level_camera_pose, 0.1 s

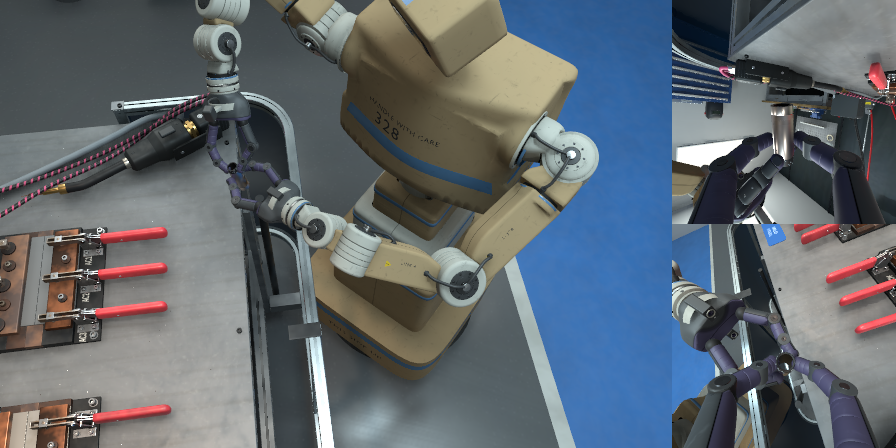R -185 983 696, 7 80 -59, -96 22 17, 13, tips 0 -14 145, 0 16 146. L -177 1006 688, -74 20 64, -62 15 -77, 20, tips 0 18 146, 0 -19 147. Camera 1163, 1 87 50, 100 -2 0
R454746424507580441404522517013t500500500i500500500 L456752422426520564438515423020t500500500i500500500

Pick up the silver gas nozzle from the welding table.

R454746424507580441404522517000t500531481i500455469 L456752422426520564438515423002t500482491i500526486
